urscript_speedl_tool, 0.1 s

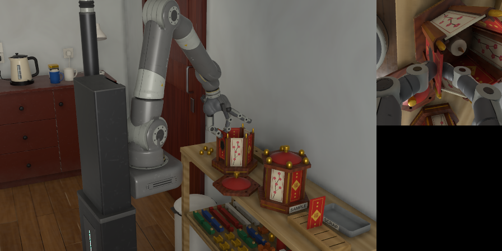R 145 652 1788, 24 96 13, 84 -27 47, 0, tips 0 -15 176, 30 123 159, 0 9 178, -30 122 159. Base. Camera 826, 0 33 94, 100 0 0

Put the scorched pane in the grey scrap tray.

speedl(in_tool([0.000, 0.039, -0.174, 0.52, -0.06, -0.01]), a=5)
rq_move(255)
set_thumb([0.000, 0.000, 0.000])
set_index([0.000, -0.043, 0.033])
set_middle([0.000, 0.000, 0.000])
set_ring([0.000, -0.039, 0.038])
set_base([0.000, 0.000, 0.00])
